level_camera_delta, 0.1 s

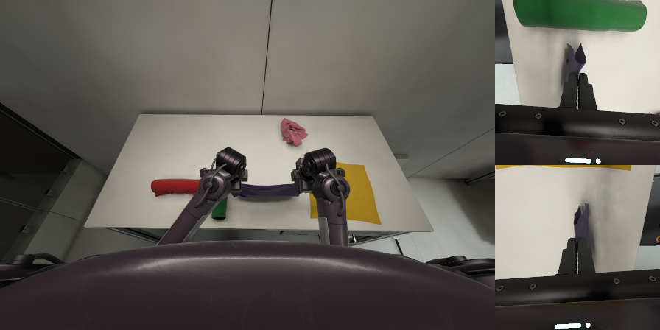R 193 593 284, 0 99 17, 0 17 -99, 2. L -44 592 283, 0 99 17, 0 -17 99, 2. Base. Head 0 58. Camera 1642, 0 85 53, 100 0 0

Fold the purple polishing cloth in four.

R500500500500500500501 L500500500500500500501 B500500500 E500500
